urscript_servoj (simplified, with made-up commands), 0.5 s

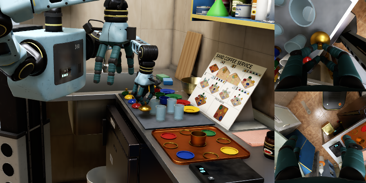R joints 149 52 -123 99 125 -101 -50, 423 -266 334, 0 0 -100, 0 100 0, 112, tips 19 -66 131, 19 66 131, -19 66 131, -19 -66 131. L joints 56 91 -62 140 -91 93 -67, 289 314 85, -12 6 -99, -45 -89 0, 7, tips 19 11 130, 19 -12 131, -19 -6 130, -19 6 130. Torso joints 736. Base. Camera 786 -1048 526, -34 90 -27, 93 37 3
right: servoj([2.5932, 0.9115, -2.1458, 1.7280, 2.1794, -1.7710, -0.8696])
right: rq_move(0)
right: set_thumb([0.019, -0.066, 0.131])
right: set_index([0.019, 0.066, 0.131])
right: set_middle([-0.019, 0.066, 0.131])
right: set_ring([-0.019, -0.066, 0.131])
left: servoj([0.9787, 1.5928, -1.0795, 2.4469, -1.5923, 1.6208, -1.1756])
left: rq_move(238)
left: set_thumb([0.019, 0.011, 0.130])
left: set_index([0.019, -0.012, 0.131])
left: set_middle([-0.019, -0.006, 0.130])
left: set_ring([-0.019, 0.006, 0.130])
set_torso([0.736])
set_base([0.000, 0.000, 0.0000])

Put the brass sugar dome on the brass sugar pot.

right: servoj([2.5913, 0.9105, -2.1462, 1.7252, 2.1788, -1.7704, -0.8717])
left: servoj([1.1159, 1.2104, -0.9758, 2.2110, -1.5318, 1.9172, -1.0653])
left: rq_move(255)
left: set_thumb([0.019, 0.003, 0.127])
left: set_index([0.019, 0.001, 0.125])
left: set_middle([-0.019, 0.004, 0.125])
left: set_ring([-0.019, -0.004, 0.124])
set_base([0.000, 0.000, -0.0001])
